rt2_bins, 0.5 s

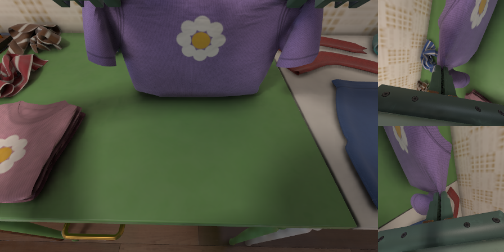R 576 -158 1027, 71 -1 -71, 71 0 71, 4. L 577 114 1028, 71 -1 -71, -71 0 -71, 3. Base. Head 0 52. Camera 268 0 1112, 61 0 -79, 0 -100 0

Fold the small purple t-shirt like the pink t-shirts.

0 128 128 127 128 128 128 248 128 128 127 128 128 128 250 128 128 128 128 128
